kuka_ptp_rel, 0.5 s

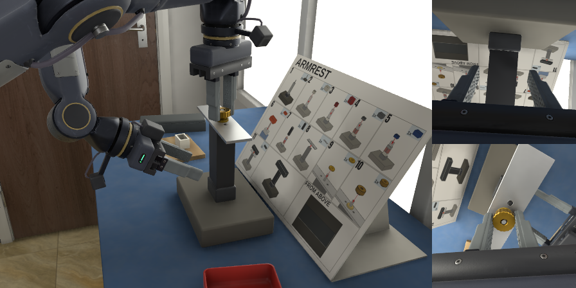R joints -9 63 41 53 -52 89 -77, 585 7 216, 0 0 -100, -86 -51 0, 29. L joints -28 55 5 118 45 -60 -31, 523 7 117, 87 0 -50, 0 100 0, 66. Torso joints 572. Base. Camera 369 -645 467, 27 87 -42, 95 -30 0

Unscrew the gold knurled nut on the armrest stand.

R: PTP_REL {A1 1.75, A2 2.22, A3 6.66, A4 -0.68, A5 -5.93, A6 3.02, A7 -58.68}
R: GRIP(0.3)
L: PTP_REL {A1 0.03, A2 -0.04, A3 -0.01, A4 -0.06, A5 0.02, A6 0.11, A7 -0.08}
